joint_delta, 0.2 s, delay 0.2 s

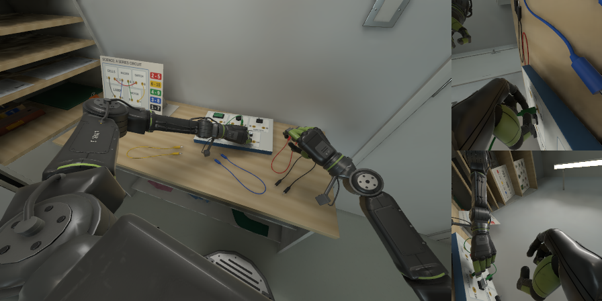R joints 37 33 -42 105 109 -23 -77, 511 15 186, 56 69 -47, -6 59 80, 9, tips 17 30 106, 18 65 107, 6 43 74, -10 40 66, -22 39 59. L joints 84 53 -113 91 28 7 -13, 606 191 50, 85 -8 -53, 7 100 -4, 0, tips 17 -36 106, 18 -56 108, 7 -45 63, -10 -43 57, -22 -42 51. Torso joints 330. Base. Head 26 48. Camera 91 35 537, 60 30 -74, 44 -90 0

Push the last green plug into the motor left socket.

R501499500498500499500501t500500500i500500500m500500500r500500500l500500500 L472495515485497504490499t504482490i504518487m500500500r500500500l500500500
